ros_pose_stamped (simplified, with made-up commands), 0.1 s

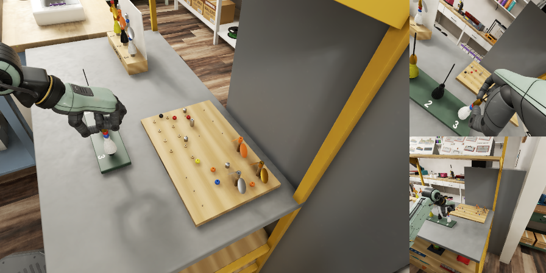R 531 -57 106, 6 -1 -100, 99 -15 6, 9, tips 23 36 129, 24 73 131, 8 54 76, -13 51 68. Base. Camera 408 -553 570, 48 51 -72, 77 -64 6
pose: {position: {x: 0.5315, y: -0.0573, z: 0.1064}, orientation: {x: 0.759, y: 0.650, z: 0.020, w: 0.022}}
gripper: {position: 0.0088}
thumb: {thumb_x: 0.0231, thumb_y: 0.0357, thumb_z: 0.1292}
index: {index_x: 0.0244, index_y: 0.0732, index_z: 0.1310}
middle: {middle_x: 0.0085, middle_y: 0.0541, middle_z: 0.0764}
ring: {ring_x: -0.0133, ring_y: 0.0515, ring_z: 0.0679}
base: {forward: 0.0000, left: 0.0000, turn_left: 0.000}

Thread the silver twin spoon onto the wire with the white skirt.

pose: {position: {x: 0.5314, y: -0.0573, z: 0.1064}, orientation: {x: 0.759, y: 0.650, z: 0.020, w: 0.023}}
gripper: {position: 0.0118}
thumb: {thumb_x: 0.0221, thumb_y: 0.0347, thumb_z: 0.1292}
index: {index_x: 0.0236, index_y: 0.0775, index_z: 0.1311}
middle: {middle_x: 0.0085, middle_y: 0.0520, middle_z: 0.0855}
ring: {ring_x: -0.0133, ring_y: 0.0498, ring_z: 0.0731}
base: {forward: 0.0001, left: 0.0000, turn_left: -0.001}
